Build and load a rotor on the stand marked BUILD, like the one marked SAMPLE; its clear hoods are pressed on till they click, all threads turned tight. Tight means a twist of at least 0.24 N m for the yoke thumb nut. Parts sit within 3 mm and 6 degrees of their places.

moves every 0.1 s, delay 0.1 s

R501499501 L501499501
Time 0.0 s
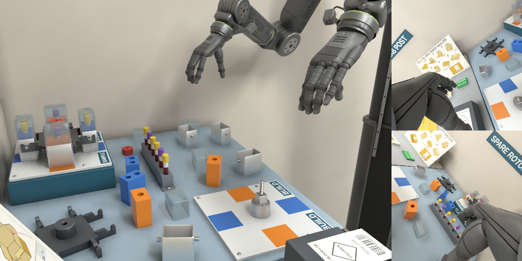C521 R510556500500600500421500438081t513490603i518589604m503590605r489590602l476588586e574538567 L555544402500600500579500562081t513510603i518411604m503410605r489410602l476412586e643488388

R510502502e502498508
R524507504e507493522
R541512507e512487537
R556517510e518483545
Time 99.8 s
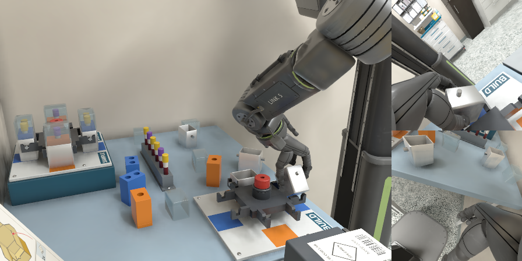C521 R568612522538590478408539500081t513490603i518589604m503590605r489590602l476588586e635529556 L553596429501600501407502463034t512486604i519439605m506439605r491464547l482465543e554507371

L501480501
L501481501
L500481501
L500484501
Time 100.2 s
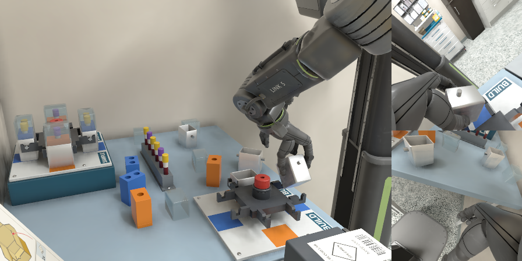C521 R568612522538590478408539500081t513490603i518589604m503590605r489590602l476588586e635529556 L553589429501600501407502463034t512486604i519439605m506439605r491464547l482465543e556503369

L500487500
hold
L500496501
hold
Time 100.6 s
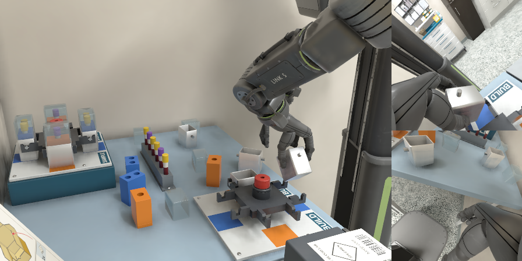C521 R568612522538590478408539500081t513490603i518589604m503590605r489590602l476588586e635529556 L553586429501600501407502463034t512486604i519439605m506439605r491464547l482465543e556502368

hold
hold
L497497512503500501500
L492495526506499503500t502474493
L486496542509499504500
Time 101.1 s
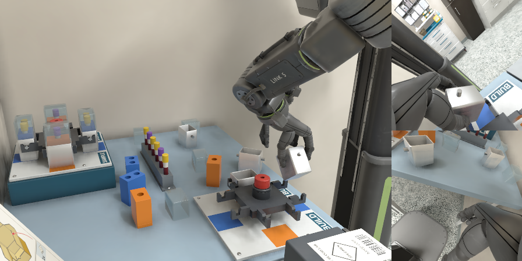C521 R568612522538590478408539500081t513490603i518589604m503590605r489590602l476588586e635529556 L552586431501600503407502462034t512486604i519439605m506439605r491464547l482465543e555503369

L482500554511499505500
L480503561513499506500
L480505564514499506500e474526526
L479505564515499506500
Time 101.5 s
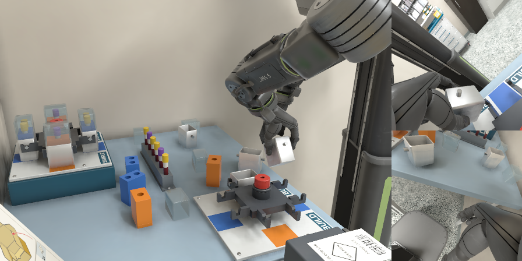C521 R568612522538590478408539500081t513490603i518589604m503590605r489590602l476588586e635529556 L546586448495599515408501462034t511486604i519439605m506439605r491464547l482465543e548510376

L479506564515499506500
L479506564515499506500
L480506564514499506500
L479506565514499506500
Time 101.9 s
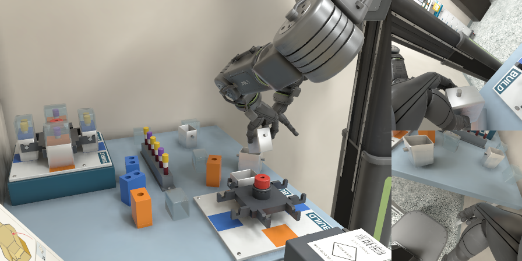C521 R568612522538590478408539500081t513490603i518589604m503590605r489590602l476588586e635529556 L539588470489594531408502461034t511486604i519439605m506439605r491464547l482465543e540519387

L479506565514499507500
L479508564515499507500
L480512563515499507500e490523543
L481519560515499506500
